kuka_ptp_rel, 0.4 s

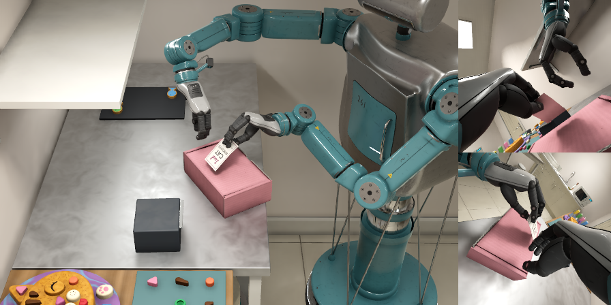R joints 101 32 -88 62 122 -73 -62, 596 -152 1018, 4 2 -100, 4 100 2, 24, tips 15 28 125, 21 66 125, 4 67 126. L joints 40 -7 -63 97 -63 -77 65, 550 -61 1023, 86 8 -50, -50 -5 -87, 0, tips 16 -41 123, 21 -52 125, 5 -53 125. Torso joints 280. Base. Camera 1133 1158 2015, -34 -72 -60, -90 43 0

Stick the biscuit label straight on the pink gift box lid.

R: PTP_REL {A1 -1.01, A2 -5.61, A3 -1.09, A4 0.17, A5 -1.60, A6 4.57, A7 4.20}
R: GRIP(24.0)
L: PTP_REL {A1 1.53, A2 0.27, A3 -3.51, A4 -3.40, A5 0.69, A6 -3.89, A7 4.17}
